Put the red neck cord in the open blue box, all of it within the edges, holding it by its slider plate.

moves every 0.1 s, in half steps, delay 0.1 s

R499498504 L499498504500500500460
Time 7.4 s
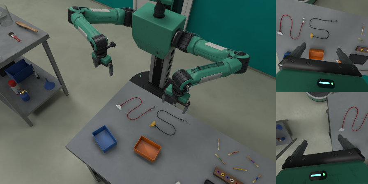C552 R448720460500600500582500443110e400678540 L546713392500600499582500442110e627673436

L490500508500502500460
L476504515500502500460
L449510526500504500500
L422518538500506500500
L406526547500508500477e433480479
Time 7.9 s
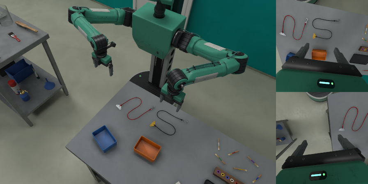C552 R448720460500600500582500443110e400677540 L536716396500600500580500440070e621672434

L401528550500508500500e426478482
L403528548500506500500e422484481
L403530548500506500500e420490482
L405532549500506502500e416492483
L406534547500508502500e415496485
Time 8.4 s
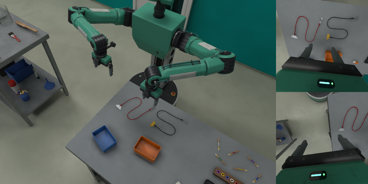C552 R448720460500600500582500443110e401678540 L511724408500600500576500435066e602667430

L406536547500508502500e411500486
L408540547500506500500e408504490
L410544546500506500500e408508492
L410548544500506500500e407514494
L415556543500508502500e409522496
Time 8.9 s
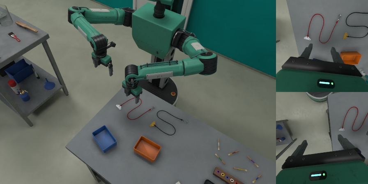C552 R448720460500600500582500443110e400677540 L487736420501600500572499431066e578668428

L420562540500508502500e412528499
L431570534500508502500e422532499
L445576527500506502500
L467570519500506500500
L486550509
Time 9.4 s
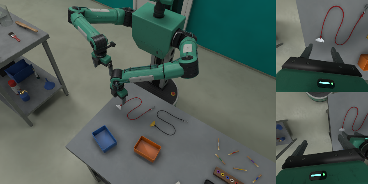C552 R447720460500600500582500443110e400677540 L470754428501600500567500426066e560676427

L497524503500502502500
L502508502500502502500
hold
hold
hold
hold
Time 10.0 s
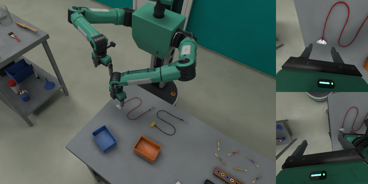C552 R447720460500600500582500443110e400677541 L469758428500600500566500425066e559678427

hold
L502496502
hold
L502496502
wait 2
L498510502
L496524499
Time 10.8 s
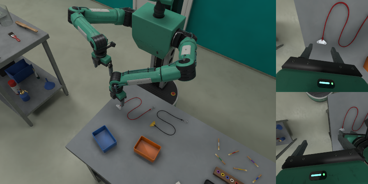C552 R448720460500600500582500443110e400677540 L469758428500600500566500425066e559678427

L496540499
L498546502e484520499
L500548502
R502498502 L502544502
L502534500
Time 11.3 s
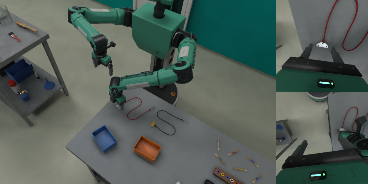C552 R447720460500600500582500443110e400677540 L468770428500600500566500425066e556684426

L502520500500502502488
L502510500
L502506502500500500500
L500506502
R500500500
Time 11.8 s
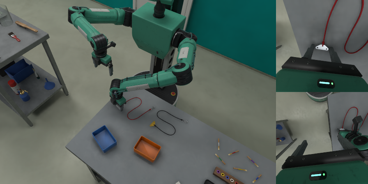C552 R448720460500600500582500443110e400677540 L469772428500600500566500425054e556685425

L500508502500500500483
hold
hold
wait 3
L502484502
L502456500
